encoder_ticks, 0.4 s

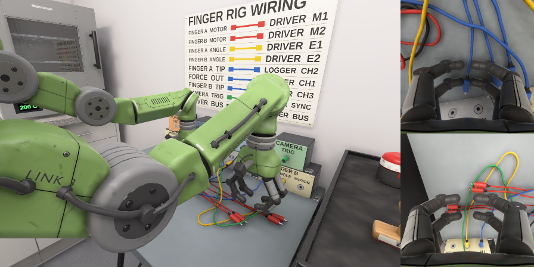R joints 7 -14 57 69 122 145 26, 477 -243 59, 0 0 -100, 1 100 0, 21, tips 19 -18 131, 18 18 131, -18 18 131, -18 -18 131. L joints -10 26 25 43 142 115 45, 608 101 -3, 0 0 -100, 29 96 0, 9, tips 19 13 130, 18 -12 130, -18 -13 131, -18 13 131. Torso joints 728. Base. Camera 86 -402 370, 73 61 -32, 65 -76 1
2123,1890,2694,2831,3438,3701,2343,21,19,-18,131,18,18,131,-18,18,131,-18,-18,131,1931,2349,2329,2533,3665,3354,2561,9,19,13,130,18,-12,130,-18,-13,131,-18,13,131,728,0,0,2048

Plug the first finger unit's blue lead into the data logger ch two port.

2122,1890,2694,2831,3438,3701,2343,21,19,-19,131,18,19,131,-18,18,131,-18,-18,131,1931,2350,2326,2531,3667,3352,2563,0,19,8,131,18,-4,130,-18,-14,131,-18,14,130,728,0,0,2048
